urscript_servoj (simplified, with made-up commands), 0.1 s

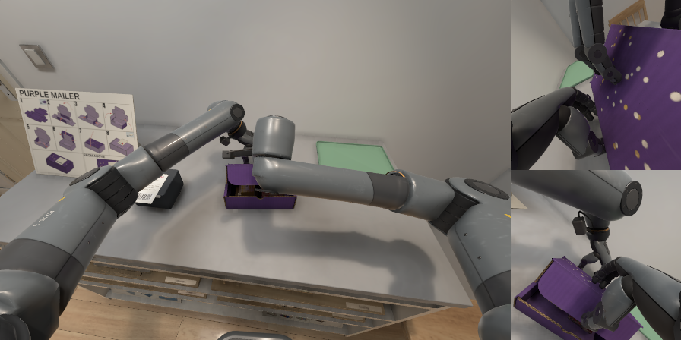R joints 63 42 -64 122 36 -93 81, 533 9 984, 4 -1 -100, 100 7 4, 58, tips 17 9 124, 27 83 125, 6 83 124, -16 83 121. L joints 61 33 -49 73 91 -70 -37, 641 27 899, -8 -2 -100, -19 98 0, 44, tips 17 -17 123, 26 -77 125, 6 -77 125, -15 -78 121. Torso joints 629. Base. Camera 131 4 1386, 70 4 -71, 5 -100 0
right: servoj([1.0909, 0.7294, -1.1109, 2.1317, 0.6333, -1.6159, 1.4166])
right: rq_move(102)
right: set_thumb([0.017, 0.009, 0.124])
right: set_index([0.027, 0.083, 0.125])
right: set_middle([0.006, 0.083, 0.124])
right: set_ring([-0.016, 0.083, 0.121])
left: servoj([1.0694, 0.5751, -0.8471, 1.2718, 1.5814, -1.2239, -0.6449])
left: rq_move(139)
left: set_thumb([0.017, -0.017, 0.123])
left: set_index([0.026, -0.077, 0.125])
left: set_middle([0.006, -0.077, 0.125])
left: set_ring([-0.015, -0.078, 0.121])
set_torso([0.629])
set_base([0.000, 0.000, 0.0000])

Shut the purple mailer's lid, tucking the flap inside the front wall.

right: servoj([1.0847, 0.7438, -1.1487, 2.1537, 0.5704, -1.5962, 1.4472])
right: rq_move(109)
right: set_thumb([0.018, 0.012, 0.124])
left: rq_move(137)
left: set_thumb([0.017, -0.016, 0.123])
left: set_index([0.026, -0.076, 0.125])
left: set_middle([0.006, -0.078, 0.125])
left: set_ring([-0.015, -0.077, 0.121])
set_base([0.000, 0.000, -0.0001])
